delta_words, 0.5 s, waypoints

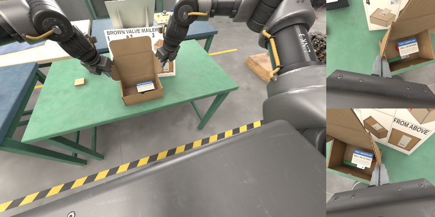R -3 375 535, -26 93 27, 71 0 70, 2. L -269 375 452, 6 93 37, 98 0 -18, 2. Base. Camera 557, 0 84 55, 100 0 0

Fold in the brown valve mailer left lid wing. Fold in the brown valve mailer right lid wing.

R left 27 down 15 near 35 tipaway 8 cw 27 tipleft 5 close 2 L right 41 down 15 near 13 tipaway 10 ccw 27 close 2 B500500500
